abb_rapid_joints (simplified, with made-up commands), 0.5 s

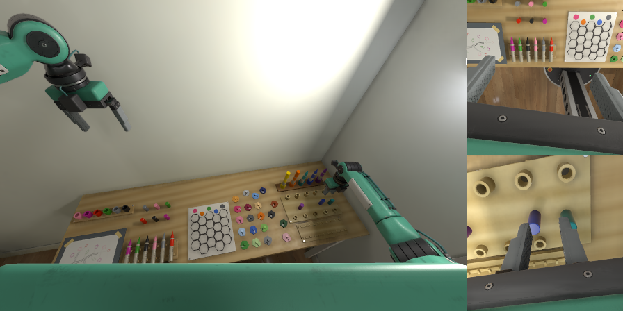R joints 20 39 -20 66 43 -80 -11, 560 -517 95, -1 0 -100, 17 -98 0, 32. L joints 119 67 -104 112 105 -97 45, 502 366 599, 0 0 -100, 0 -100 0, 110. Torso joints 923. Base. Head 0 49. Camera 133 0 902, 65 0 -76, 0 -100 0
T_ROB_R: MoveAbsJ [20.2,39.1,-19.6,66.0,43.3,-79.7,-11.2], v10, fine, tool0;
T_ROB_R: g_MoveTo 32.0;
T_ROB_L: MoveAbsJ [119.2,67.0,-104.2,112.4,105.2,-97.5,45.0], v10, fine, tool0;
T_ROB_L: g_MoveTo 110.0;
Set_torso [922.8];
Set_base [0.0,0.0,0.0];
Set_head [-0.1,49.3];

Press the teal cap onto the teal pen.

T_ROB_R: MoveAbsJ [18.2,40.4,-18.4,61.8,44.8,-75.6,-15.6], v100, fine, tool0;
T_ROB_L: MoveAbsJ [119.1,67.0,-104.2,112.3,105.2,-97.4,45.0], v10, fine, tool0;
Set_base [0.0,-0.1,0.0];
